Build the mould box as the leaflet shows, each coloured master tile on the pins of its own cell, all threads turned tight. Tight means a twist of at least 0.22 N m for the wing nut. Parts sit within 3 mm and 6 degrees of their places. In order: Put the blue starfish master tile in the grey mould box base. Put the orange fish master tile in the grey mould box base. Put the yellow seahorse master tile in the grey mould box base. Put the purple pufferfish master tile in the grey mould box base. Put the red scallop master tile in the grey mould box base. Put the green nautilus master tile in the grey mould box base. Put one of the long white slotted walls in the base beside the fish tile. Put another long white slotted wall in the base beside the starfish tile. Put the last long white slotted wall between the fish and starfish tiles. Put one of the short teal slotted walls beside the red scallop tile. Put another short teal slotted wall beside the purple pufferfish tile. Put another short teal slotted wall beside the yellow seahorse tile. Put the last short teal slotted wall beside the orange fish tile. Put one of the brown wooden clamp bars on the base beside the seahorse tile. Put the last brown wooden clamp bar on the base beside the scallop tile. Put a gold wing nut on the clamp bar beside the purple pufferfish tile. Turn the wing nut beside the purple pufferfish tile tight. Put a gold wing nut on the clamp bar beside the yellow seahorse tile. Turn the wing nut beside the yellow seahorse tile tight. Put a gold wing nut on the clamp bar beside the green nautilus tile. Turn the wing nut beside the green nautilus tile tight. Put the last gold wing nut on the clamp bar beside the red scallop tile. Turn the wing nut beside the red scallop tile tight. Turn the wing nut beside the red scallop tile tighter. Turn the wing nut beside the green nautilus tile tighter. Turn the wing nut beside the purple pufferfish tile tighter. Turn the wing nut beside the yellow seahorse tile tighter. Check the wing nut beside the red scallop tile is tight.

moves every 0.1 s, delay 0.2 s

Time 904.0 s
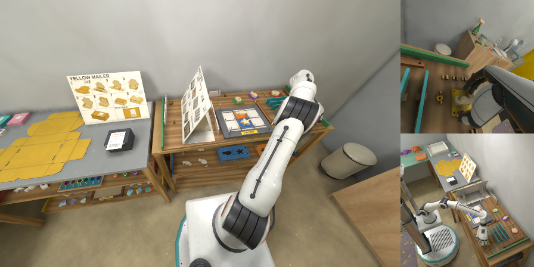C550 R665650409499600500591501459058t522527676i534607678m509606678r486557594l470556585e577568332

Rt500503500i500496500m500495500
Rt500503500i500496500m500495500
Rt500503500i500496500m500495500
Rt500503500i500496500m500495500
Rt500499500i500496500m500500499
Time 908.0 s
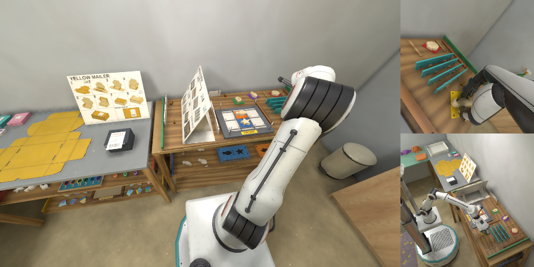C550 R643636414500600498585501552028t521537676i534577678m508595677r486561579l469559572e563541310

R480498504502476502500
R480499504501475502500
R481499504501475501500
R480499505501475501500
R479499505501474502500
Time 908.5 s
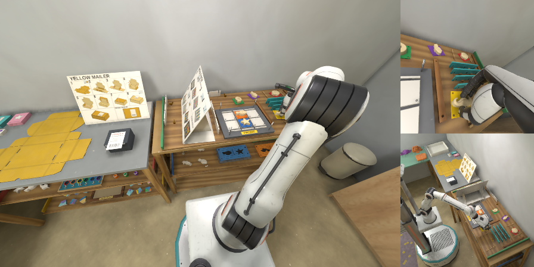C550 R631636417500600499549501587028t521537676i534577678m508595677r486561579l469559572e563539306

R477499506501472502500
R475499506501470502500
R474499506501468502500
R473500506501467502500
R472499507500465502500
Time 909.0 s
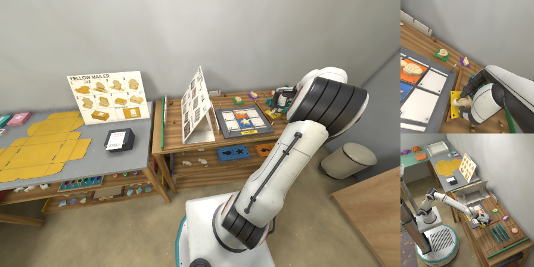C550 R619635420501600499499501600028t521537676i534577678m508595677r486561579l469559572e565541308

R472499507500465502500
R472500507500466502500
R472500506499467502500
R473500506499468502500
R476501505499471502500
